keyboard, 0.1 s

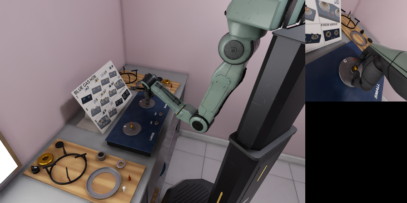R -25 789 1038, 0 100 0, 5 0 100, 8, tips 18 36 127, 24 73 130, 8 53 77, -14 51 68. Base. Camera 865, 1 61 80, 100 -1 0

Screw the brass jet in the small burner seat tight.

> r5 z6 ring 0 -1 2
